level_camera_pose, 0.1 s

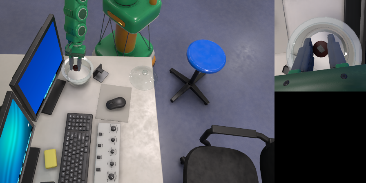R -195 1206 766, -3 86 -50, -100 1 7, 29. Camera 1365, 10 88 47, 99 -11 0
R451802441497586450400501507029

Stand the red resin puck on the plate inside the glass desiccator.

R452808441497586450400501507000
